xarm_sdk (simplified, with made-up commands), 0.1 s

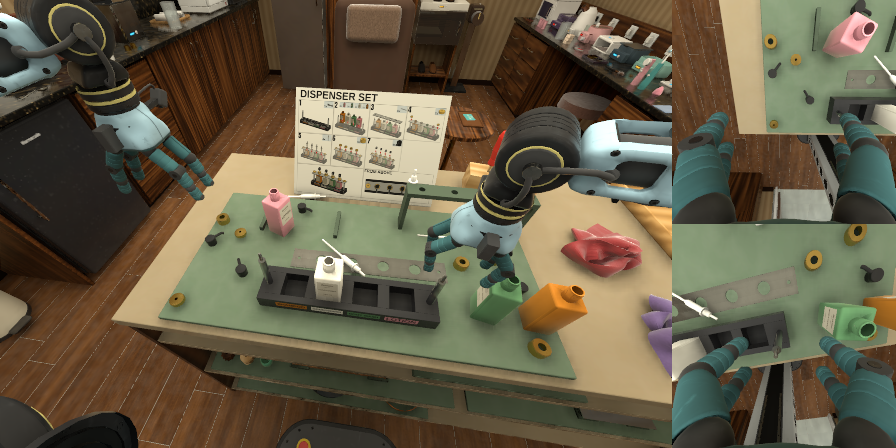R 395 -161 179, 3 1 -100, -20 -98 -1, 73, tips 19 -45 131, 19 45 131, -19 44 131, -19 -45 131. L 443 350 259, 0 0 -100, 0 -100 0, 112, tips 19 66 131, 19 -66 131, -19 -66 131, -19 66 131. Base. Camera 132 11 546, 66 9 -74, 13 -99 0
right.set_servo_cartesian([394.9, -160.8, 178.7, -179.3, -1.4, -11.5])
right.set_gripper_position(559)
right.move_thumb(18.6, -44.8, 131.5)
right.move_index(18.6, 44.9, 131.0)
right.move_middle(-18.6, 44.5, 131.0)
right.move_ring(-18.6, -45.0, 130.9)
left.set_servo_cartesian([443.0, 349.9, 258.6, 179.9, -0.2, -0.2])
left.set_gripper_position(850)
left.move_thumb(18.6, 66.1, 131.0)
left.move_index(18.6, -66.1, 131.0)
left.move_middle(-18.6, -66.1, 131.0)
left.move_ring(-18.6, 66.1, 131.0)
base.move(0.0, 0.0, 0.0)

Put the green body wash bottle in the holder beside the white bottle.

right.set_servo_cartesian([397.7, -227.8, 175.4, -179.9, -0.6, -15.0])
right.move_index(18.6, 45.2, 131.0)
right.move_middle(-18.6, 44.8, 131.0)
right.move_ring(-18.6, -45.3, 130.9)
left.set_servo_cartesian([443.0, 349.5, 258.7, 180.0, -0.2, -0.2])
